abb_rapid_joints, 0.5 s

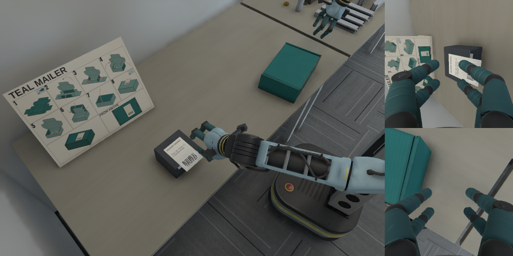R joints -26 46 7 125 48 -76 91, 364 -310 876, 26 17 -95, 33 -94 -8, 52, tips 19 -34 131, 19 34 131, -19 34 131, -19 -34 131. L joints -38 63 25 94 99 -36 -42, 459 507 927, 70 -21 -69, -67 16 -73, 30, tips 19 23 131, 19 -23 131, -19 -23 131, -19 23 131. Torso joints 780. Base. Camera 224 887 1619, 33 -47 -81, -82 -57 -1
T_ROB_R: MoveAbsJ [-25.8,45.8,6.6,125.1,47.8,-76.3,91.3], vmax, fine, tool0;
T_ROB_R: g_MoveTo 51.9;
T_ROB_R: Set_thumb [18.5,-34.1,130.8];
T_ROB_R: Set_index [18.6,34.0,130.8];
T_ROB_R: Set_middle [-18.6,33.6,130.9];
T_ROB_R: Set_ring [-18.6,-33.9,130.9];
T_ROB_L: MoveAbsJ [-38.5,62.7,25.4,93.6,98.7,-36.4,-41.8], vmax, fine, tool0;
T_ROB_L: g_MoveTo 29.5;
T_ROB_L: Set_thumb [18.5,23.0,131.4];
T_ROB_L: Set_index [18.6,-22.7,131.3];
T_ROB_L: Set_middle [-18.6,-23.2,131.0];
T_ROB_L: Set_ring [-18.6,22.6,131.4];
Set_torso [779.7];
Set_base [0.0,0.0,0.0];

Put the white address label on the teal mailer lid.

T_ROB_R: MoveAbsJ [-25.8,45.9,6.6,125.2,47.8,-76.4,91.3], vmax, fine, tool0;
T_ROB_R: g_MoveTo 52.4;
T_ROB_R: Set_thumb [18.5,-34.2,130.6];
T_ROB_R: Set_index [18.6,34.8,130.7];
T_ROB_R: Set_middle [-18.6,34.0,130.9];
T_ROB_L: MoveAbsJ [-47.7,61.2,34.5,93.7,97.5,-36.4,-40.3], vmax, fine, tool0;
T_ROB_L: Set_thumb [18.5,22.6,131.3];
T_ROB_L: Set_index [18.6,-22.8,131.2];
T_ROB_L: Set_middle [-18.6,-22.5,130.9];
T_ROB_L: Set_ring [-18.6,22.6,131.3];
Set_base [0.1,0.2,0.0];
